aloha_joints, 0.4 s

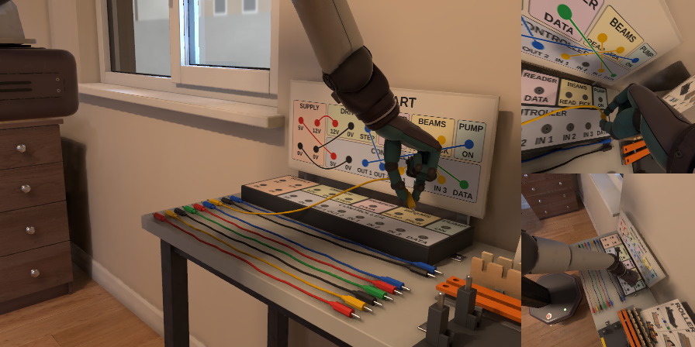R joints 47 67 32 86 62 -28 -86, 610 -275 100, -3 -11 -99, 87 -49 3, 1, tips 16 35 124, 16 57 126, 7 44 66, -10 42 59, -21 40 54. Torso joints 777. Base. Camera -98 -701 332, 64 73 -25, 75 -66 1
[0.826, 1.171, 0.562, 1.508, 1.088, -0.486, -1.504, 0.01, 0.016, 0.035, 0.124, 0.016, 0.057, 0.126, 0.007, 0.044, 0.066, -0.010, 0.042, 0.059, -0.021, 0.040, 0.054, 0.777, 0.000, 0.000, 0.000]

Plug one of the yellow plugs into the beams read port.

[0.789, 1.183, 0.603, 1.441, 1.342, -0.579, -1.420, 0.00, 0.017, 0.041, 0.122, 0.017, 0.051, 0.124, 0.007, 0.044, 0.066, -0.010, 0.042, 0.058, -0.021, 0.040, 0.054, 0.776, 0.000, 0.000, 0.000]
